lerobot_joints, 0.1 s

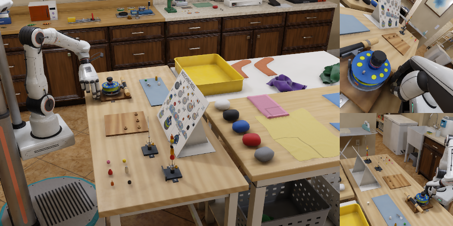R joints -34 -1 122 -59 105 108, 396 90 29, 0 0 -100, -17 -99 0, 9, tips 22 52 176, 34 83 178, 9 82 178, -14 57 86, -30 57 77. Torso joints 383. Base. Camera -268 -1876 999, 46 75 -48, 85 -53 -2
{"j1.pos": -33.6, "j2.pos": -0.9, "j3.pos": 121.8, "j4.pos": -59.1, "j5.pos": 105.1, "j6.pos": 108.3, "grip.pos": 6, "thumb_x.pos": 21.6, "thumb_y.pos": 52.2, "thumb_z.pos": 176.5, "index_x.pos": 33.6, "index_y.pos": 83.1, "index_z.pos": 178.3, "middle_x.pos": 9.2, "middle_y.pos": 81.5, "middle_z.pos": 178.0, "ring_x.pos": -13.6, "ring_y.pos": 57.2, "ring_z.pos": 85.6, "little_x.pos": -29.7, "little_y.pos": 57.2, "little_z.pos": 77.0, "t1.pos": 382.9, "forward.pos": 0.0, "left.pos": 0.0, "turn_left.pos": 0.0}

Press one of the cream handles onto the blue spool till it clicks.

{"j1.pos": -33.5, "j2.pos": -1.2, "j3.pos": 121.4, "j4.pos": -59.5, "j5.pos": 105.8, "j6.pos": 107.5, "grip.pos": 0, "thumb_x.pos": 22.4, "thumb_y.pos": 61.1, "thumb_z.pos": 173.9, "index_x.pos": 32.9, "index_y.pos": 79.8, "index_z.pos": 177.1, "middle_x.pos": 8.2, "middle_y.pos": 76.2, "middle_z.pos": 175.3, "ring_x.pos": -13.7, "ring_y.pos": 58.0, "ring_z.pos": 82.6, "little_x.pos": -29.6, "little_y.pos": 58.0, "little_z.pos": 74.7, "t1.pos": 382.9, "forward.pos": 0.0, "left.pos": 0.0, "turn_left.pos": 0.0}
